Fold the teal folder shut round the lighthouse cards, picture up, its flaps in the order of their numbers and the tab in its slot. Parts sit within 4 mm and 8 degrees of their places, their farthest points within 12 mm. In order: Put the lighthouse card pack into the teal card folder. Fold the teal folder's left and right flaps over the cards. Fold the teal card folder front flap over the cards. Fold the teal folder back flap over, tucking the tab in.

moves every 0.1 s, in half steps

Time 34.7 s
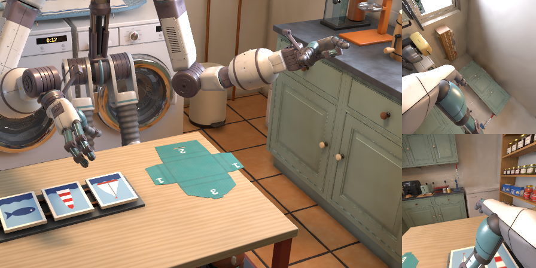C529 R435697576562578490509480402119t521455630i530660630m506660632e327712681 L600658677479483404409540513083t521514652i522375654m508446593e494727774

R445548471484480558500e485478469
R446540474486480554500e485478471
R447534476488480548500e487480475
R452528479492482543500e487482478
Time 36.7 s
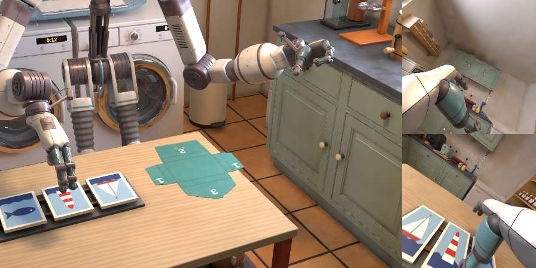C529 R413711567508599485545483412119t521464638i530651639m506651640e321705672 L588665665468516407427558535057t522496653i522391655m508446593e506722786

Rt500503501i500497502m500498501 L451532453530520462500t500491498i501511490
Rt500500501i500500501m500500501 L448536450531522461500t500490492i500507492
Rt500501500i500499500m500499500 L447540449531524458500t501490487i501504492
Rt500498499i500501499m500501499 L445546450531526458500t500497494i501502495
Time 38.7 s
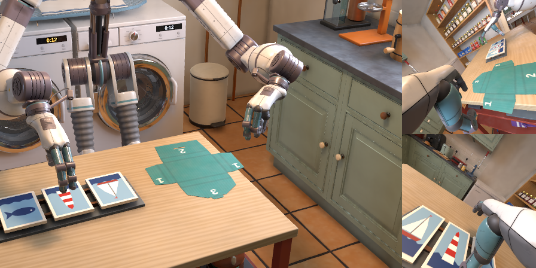C529 R413711567508598485545483412119t521465640i530650639m506651641e321705672 L545713636486595473545530584035t523480640i523404641m508446593e546699776

R507522504507500504500 L500502503500506500500
R515544507515498507500 L500504506500512500500
R518554510516498509500 L502506507500516500500
R515548507513498509500 L502506507501520498500
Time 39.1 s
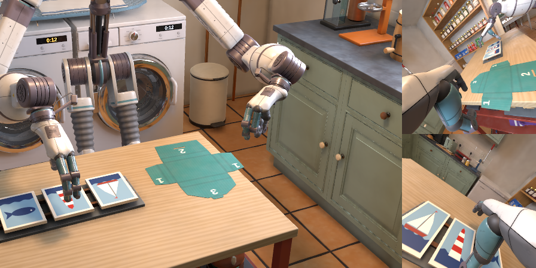C529 R415718568504600492546491412119t521465640i530650639m506651641e324705671 L545714637484595474551530580035t523480640i523404641m508446593e547698776

R510542506510498506500 L499506510501522498500
R508536507507500504500 L500506513503524500500
R503530503 L500508513503524500500
R502524501 L501506511503524500500
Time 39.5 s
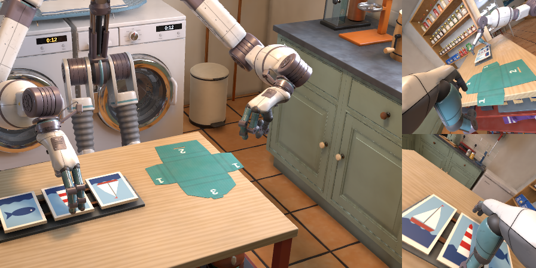C529 R416725570501600498547498412119t521465640i530650639m506651641e327706671 L544715640481596478564529571035t523480640i523404641m508446593e549696773

R500522500 L499508510503522500500
R500520500 L501506508501520498500
R500516500 L501506508501518498500
R500512500 L499506507503516500500
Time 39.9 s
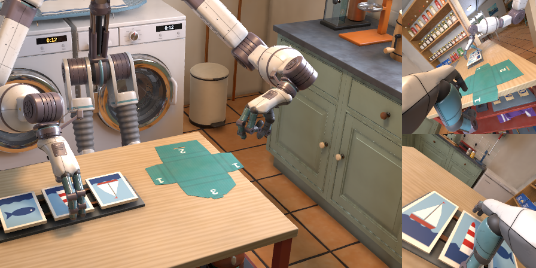C529 R417729570501600498547498412119t521465640i530650639m506651641e327707672 L544717642479596482574528561035t523480640i523404641m508446593e551694770

L499502504
hold
L500500500500500500500
L500500500
Rt500501500i500500501m500498502
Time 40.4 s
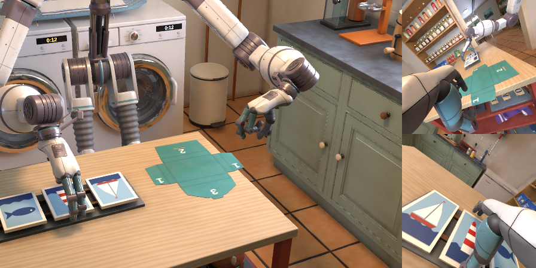C529 R417730570501600498547498412119t521465640i530650639m506651641e327707672 L544717642478596483577528558035t523480640i523404641m508446593e551694768

Rt500505502i500496503m500494504
Ri500496504m500494504
Rt500503502i500495504m500494504
Ri500496504m500496504
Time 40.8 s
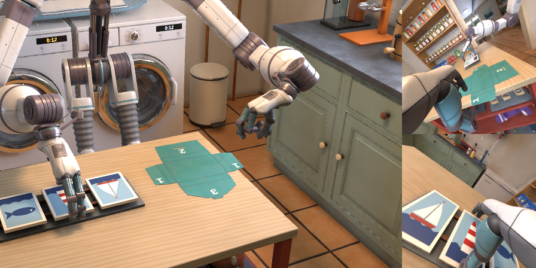C529 R417730570501600498547498412119t522470642i530645644m506644646e327707672 L544717642478596483576528558035t523480640i523404641m508446593e551694768

Ri500494504m500496504
Rt500501500i500494504m500495504
Rt500503501i500493504m500494503
Rt500504502i500495503m500494503
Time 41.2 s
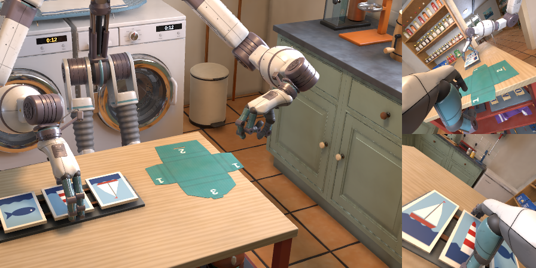C529 R417730570501600498547498412119t522471643i530639648m506638650e327707672 L544717642478596483576528558035t523480640i523404641m508446593e551694768

Rt500505503m500494503
Rt500501501i500498501m500499500
Rt499504501i500495502m500498500
Rt499507502i500493502m500496500
Rt499508502i500492502
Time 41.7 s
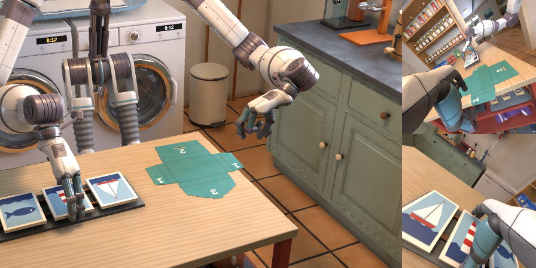C529 R417730570501600498547497412119t522474645i530639649m506638650e327707672 L544717642478596483576528558035t523480640i523404641m508446593e551694768

Rt499506502m500495501
Ri500491503
Rm500494501
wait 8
R500492500t499504501
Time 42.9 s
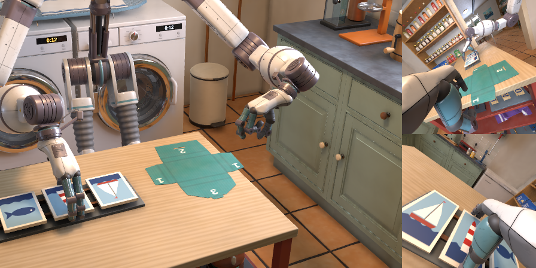C529 R417730570501600498547498412119t522475645i530638648m506638650e327707672 L544717642478596483576528558035t523480640i523404641m508446593e551694768

R500482500
R500468500
R500462500
R500460500
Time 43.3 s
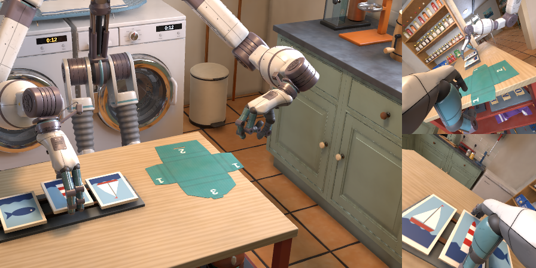C529 R417724570501600498547498412119t522475645i530638648m506638650e326706671 L544717642478596483576528558035t523480640i523404641m508446593e551694768

R502464501500498500500
R506470505500496500500
R515476510498492496500
R530480520497486495500
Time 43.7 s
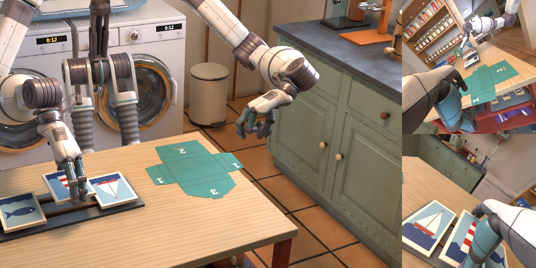C529 R419718571503600497550496414119t522475645i530638648m506638650e326705669 L544717642478596483576528558035t523480640i523404641m508446593e551694768

R540482530495478493500
R554482539494472489500
R563484546492468488500
R570486550492464488500
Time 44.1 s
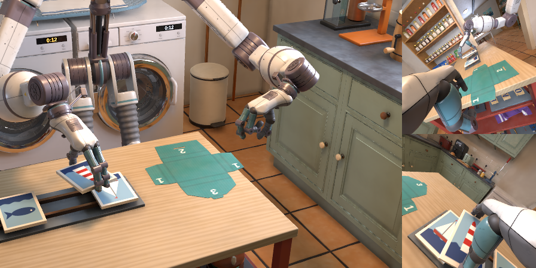C529 R431715579510599493566488426119t522475645i530638648m506638650e326706670 L544717642478596483576528558035t523480640i523404641m508446593e551694768

R575486554492460488500
R579488555492460488500
R581490556492458488500t498504501i500490504
R581492554494458489500
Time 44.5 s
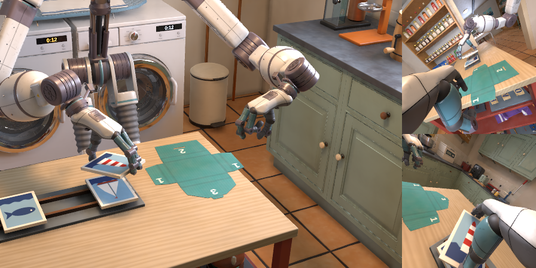C529 R447712591520598491583478449119t522475645i530638649m506638650e328706669 L544717642478596483577528558035t523480640i523404641m508446593e551694768

R576494552497460492500
R572496549498464496500
R567498545497466497500
R566502543498468499500e541500480
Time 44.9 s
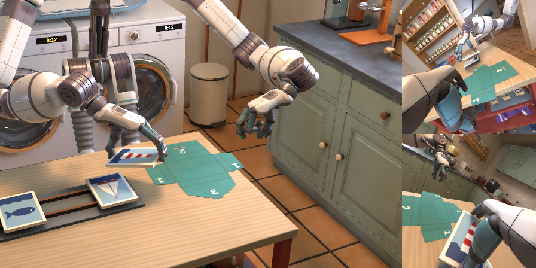C529 R462712601524597494593475473119t522475645i530638649m506638650e333705664 L544717642478596483577527558035t523480640i523404641m508446593e551694768

R564504542500468500500e545502478
R565506541499468502500
R563510541499468502500
R564510542499468502500
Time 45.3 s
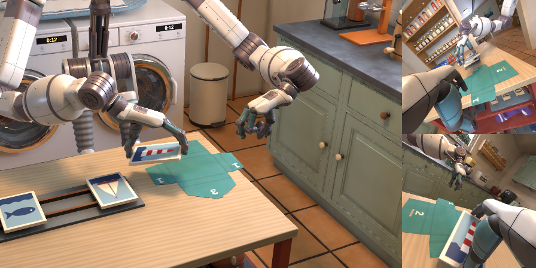C529 R475713610524597498597476495119t521475645i530638649m506638650e343705660 L544717642478596483577527558035t523480640i523404641m508446593e552694768

R563514541500468503500
R564516542499468504500
R564518542499468507500
R566520543499468507500
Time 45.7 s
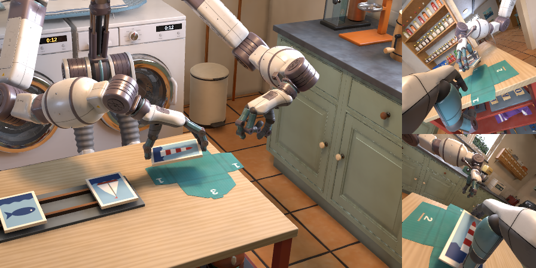C529 R488717618520598502596480518119t521475645i530638649m506638650e354703654 L544717642478596483577527558035t523480640i523404641m508446593e552694768

R564520542499468507500
R564524542499468507500
R561524539499472510500
R539516525500482506500
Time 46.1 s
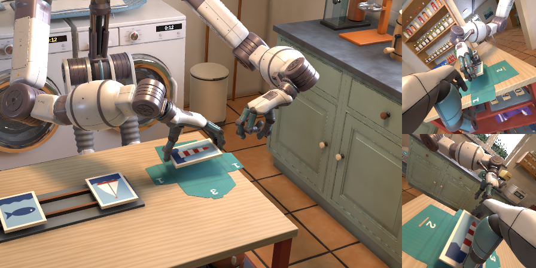C529 R501722627513599505591486538119t521475645i530638649m506638650e369701650 L544717642478596483577527558035t523480640i523404641m508446593e552694768

R515504510
R497500500500500500500
hold
hold
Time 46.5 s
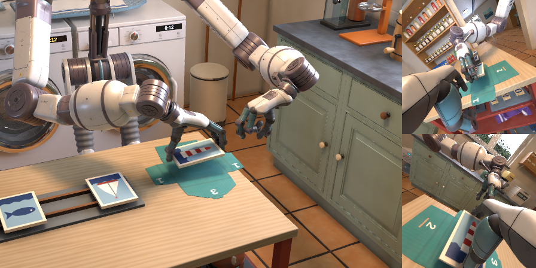C529 R501722627513599505591486539119t521475645i530638649m506638650e372700650 L544717642478596483577528558035t523480640i523404641m508446593e552694768

R500506500499500502500
R502516501498500506500
R500522503498498509500
R499526504498498509500
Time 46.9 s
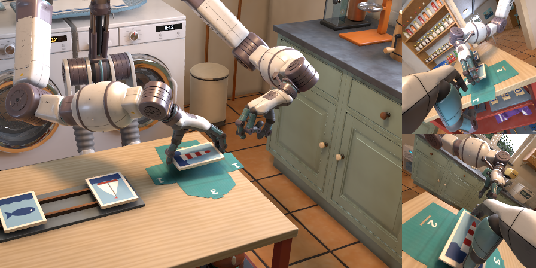C529 R501726627509600504591490540119t521475645i530638649m506638650e372700649 L544717642478596483576528558035t523480640i523404641m508446593e552694768

R498528506498498509500
R499528504497500510500
R500522503496500507500t499504501m501494502
R500518506498500506500
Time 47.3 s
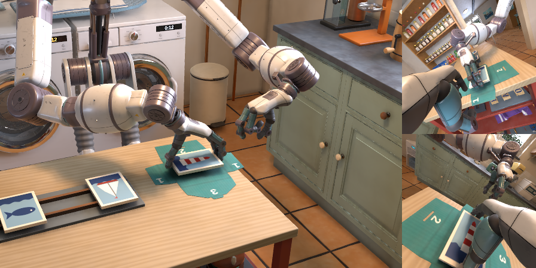C529 R500731628503600502591497540119t522475645i530638649m506638651e374700649 L544717642478596483576528558035t523480640i523404641m508446593e552694768

R499512504499498504500
hold
hold
hold
R503504500500502500500
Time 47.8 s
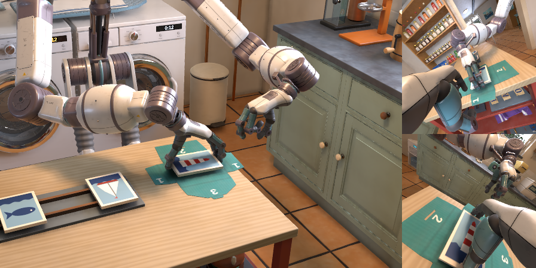C529 R500732629501600502591498541119t522475645i530638649m507638651e374700649 L544717642478596483576528558035t523480640i523404641m508446593e552694768

R503508500
R502510501500502500500
R500508500
hold
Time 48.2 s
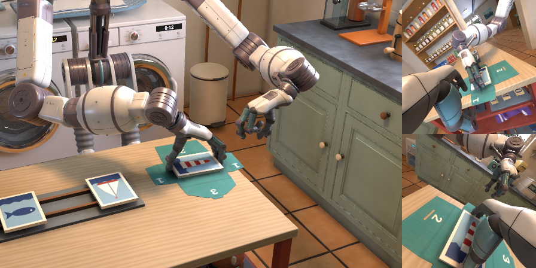C529 R501734629501600502592498540119t522475645i530638649m507638651e374700650 L544717642478596483576528558035t523480640i523404641m508446593e552694768

hold
hold
Rt502503502i499492503m500495501
Rt499501500i500497501m500498500
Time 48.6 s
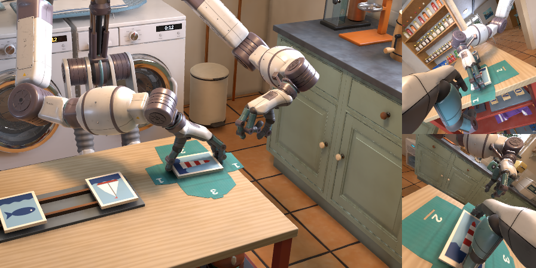C529 R501734629502600502592497540119t523474645i530638649m507638651e374701650 L544717642478596483576528558035t523480640i523404641m508446593e551694768

Rt499500500i500501500m500501500
Rt499500499i500501499m500501499
Rt499499499i500501499m500501499
Rt496499499m500501499
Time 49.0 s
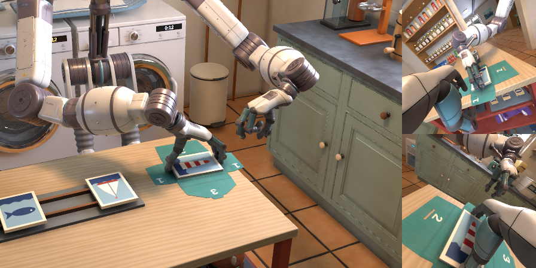C529 R501734629502600502592498540119t522473644i530640648m507640650e374701650 L544717642478596483576528558035t523480640i523404641m508446593e551694768

Rt499497498i500503498m500503498
Rt501494497i500508494m500508494
Rt502491494i500510492m500511491
Rt501492493i500510491m499510491
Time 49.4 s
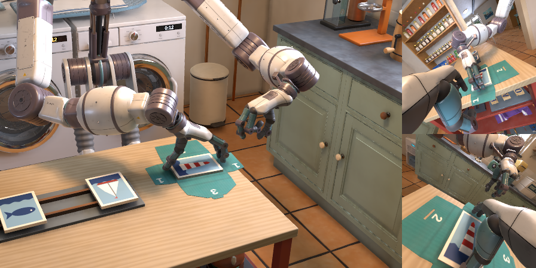C529 R501734629501600502592498540119t522464639i530648641m507649642e374700650 L544717642478596483576528558035t523480640i523404641m508446593e552694768

Rt500496495m499507494
Rt500499498
Rt500501501
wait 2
R500496500
R500490500
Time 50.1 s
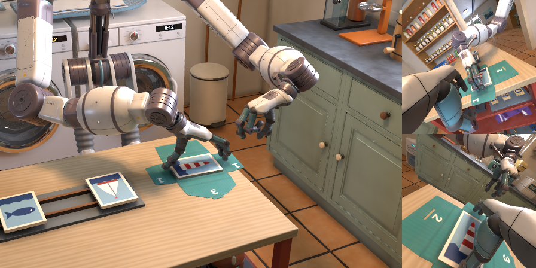C529 R501734629501600502592498540119t522463637i530653637m506654638e374700650 L544717642478596483576528558035t523480640i523404641m508446593e552694768

R500484500
R500480500
R493476496501500498500
R485472493502500494500
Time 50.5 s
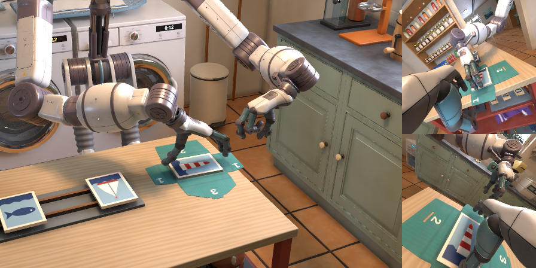C529 R500730628502600502592498540119t522463637i530653637m506654638e374699649 L544717642478596483576528558035t523480640i523404641m508446593e552694768

R472470484505500488500
R462466480506500484500
R450462473507498480500
R448460471508498478500
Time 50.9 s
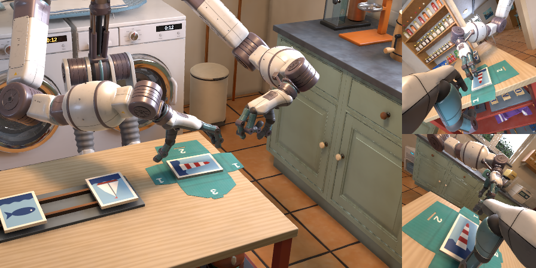C529 R494722625512599505591486540119t522463637i530653637m506654638e365700649 L544717642478596483576528558035t523480640i523404641m508446593e551694768

R463476479507500485500
R485492493
hold
hold
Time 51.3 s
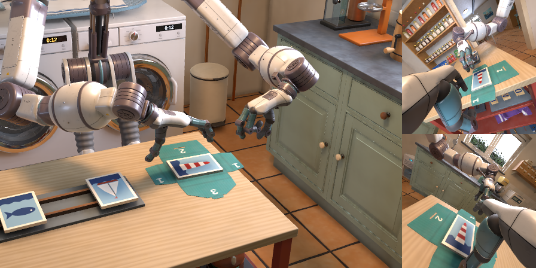C529 R489719622519598509589479540119t522463637i530653637m506654638e360700650 L544717642478596483576528558035t523480640i523404641m508446593e551694768

hold
hold
Rt500502502i498497504m500491503
Rt503508507i495489510m500456505
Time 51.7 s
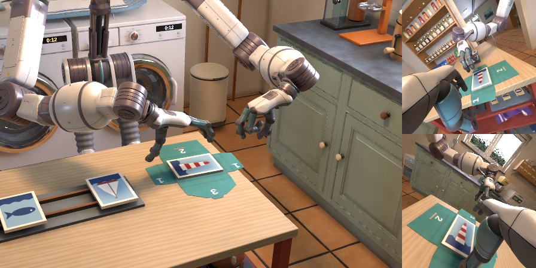C529 R489719622519598509589479540119t522463637i530653637m506652639e360700650 L544717642478596483577528558035t523480640i523404641m508446593e552694768

Rt499516512i493484513m501417483
Rt500519512i493485510m502418462
Rt501515508i496485507m503448456
Rt500509503
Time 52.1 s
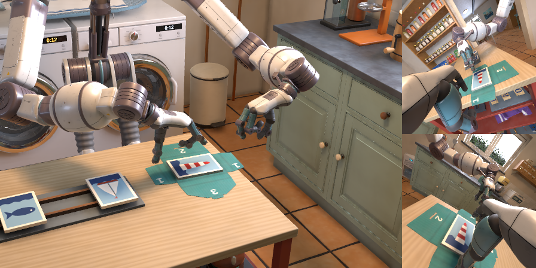C529 R489719622519598509589479540096t522482650i522635651m507560608e360700650 L544717642478596483576528558035t523480640i523404641m508446593e552694768

Rm501495489
Rm500498493
Rt499500500
hold
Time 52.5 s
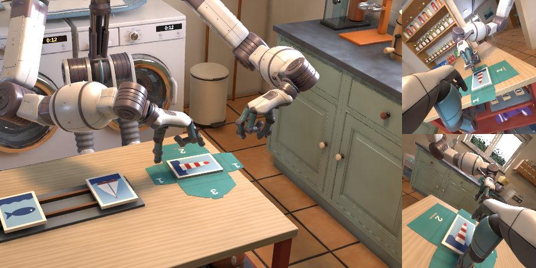C529 R489719622519598509589479540086t522486651i522630652m508555594e360700650 L544717642478596483576528558035t523480640i523404641m508446593e552694768

hold
R496502499t500507502i500492502 L496504499
R493506496t500511502i500488502 L494506498501502498500
R488508495t500513501i500486501 L490508497
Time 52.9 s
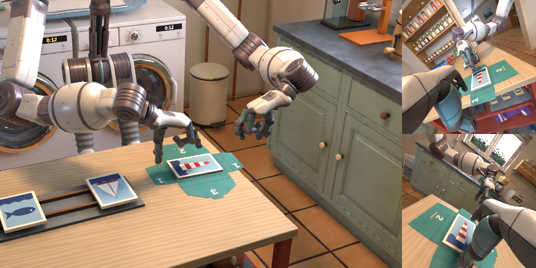C529 R488720622519598509589479540073t522494653i522620654m508555593e360700650 L543718642478596484577527558035t523480640i523404641m508446593e551694768

R485508493t500512500i500488500 L488508495501502498500
R484508491t500510500i500490500 L485512495501502498500
R484510491t500510500i500490500 L487510494
R482510493t500509499i500489495 L485510493501502498500
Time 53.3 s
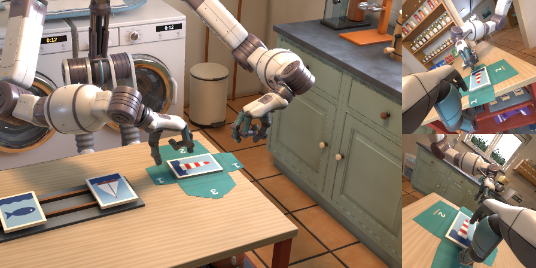C529 R485722620519598509589479540053t522507653i522606654m508555593e357701651 L541720641479597485578526557035t523480640i523404641m508446593e551695767

R481510491t500510494i501489489 L484512494501502498500
R479510490t501511486i500495492 L484514494501504498500
R481510489t501505493i501497492 L484514494
R482512490t500499498 L485512493500502497500
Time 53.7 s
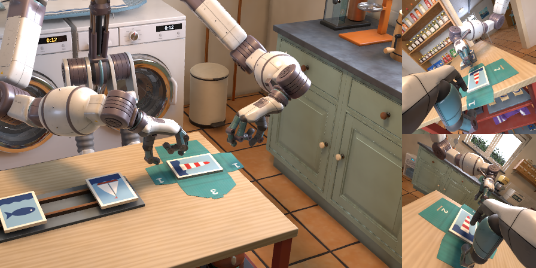C529 R481724618519598509589479540037t523518643i523597643m508554593e354701651 L537723640480597486579525556035t523480640i523404641m508446593e549696765

R481512491t500501497 L482512493501502496500
R481512491t499502495 L482512493
R479510490t501503495 L484512494501502498500
R481510491500498500500 L485512495501504498500
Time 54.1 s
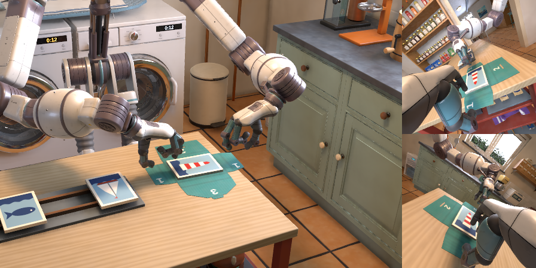C529 R477726616519598508589479540035t523520640i523596641m508554593e351701652 L534725638482597487581522555035t523480640i523404641m508446593e548697764

R482510493t501500500 L487512494
R485510493 L487510494501502498500
R485510493 L488510495
R488506492 L490508497501502498500
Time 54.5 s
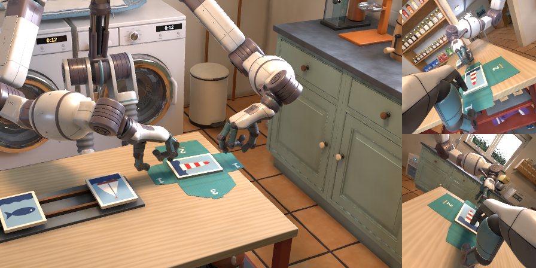C529 R474728615519598509589479540035t523520640i523596641m508554593e349701652 L532727637482598488582521554035t523480640i523404641m508446593e548698762

R490506494 L490508497
hold
hold
hold
R502510501 L500514500
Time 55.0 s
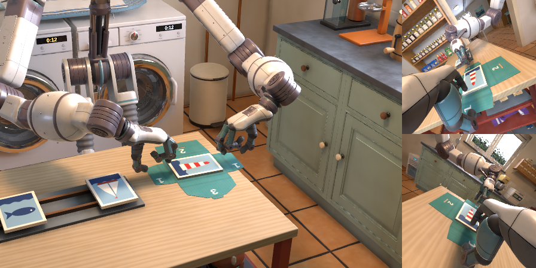C529 R473729614519598509589479540035t523520640i523596641m508554593e348701653 L531728637483598489582521553035t523480640i523404641m508446593e547698762

R502520501 L498526499
R502526501 L497530497
R503522500 L497520497
R503518503 L496514499
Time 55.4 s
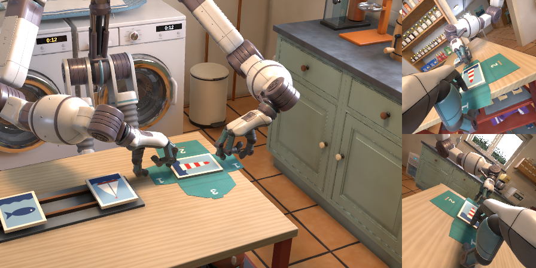C529 R473733614519598509589479540035t523520640i523596641m508554593e348702654 L530733636482598489582521553035t523480640i523404641m508446593e546699762

R505516504 L493510499
R507508504 L493504496
R509506505 L491502495
R513506506 L491498495
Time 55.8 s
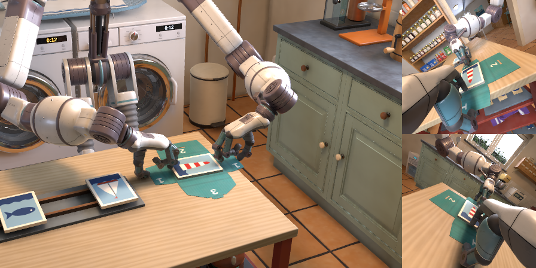C529 R474734615519598508589480540035t523520639i523596641m508554593e349702654 L528734636482598489582521553035t523480640i523404641m508446593e545700761

R513506506 L493498496
R510506506 L495498496
L497500497
Rt499500500 Lt500498499
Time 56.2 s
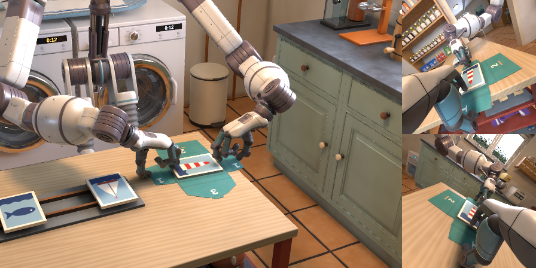C529 R476734616518598508589480540036t523519640i523596641m508554593e350702654 L528734636483598489582521553036t523482640i523404641m508446593e545700761

hold
R505506504
R504502501t500502500 L497498497t500497499
R504496501 L495496496
R506490502t500502500 L495492496t500497499
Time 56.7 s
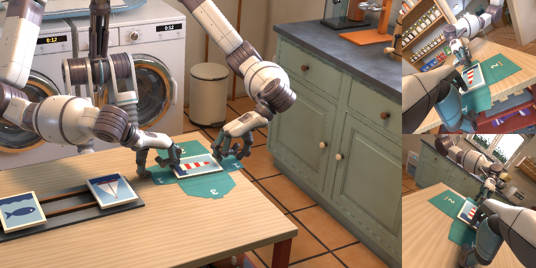C529 R476734616518598508589480540037t523518640i523596641m508554593e350702654 L528733635483598489582521553036t523482640i523404641m508446593e545700761

R507486504t499503500 L493486496
R509480505 L490482497t501496499
R510478506t499504499 L489482498
R510484506t499505498 L490488497t501496498
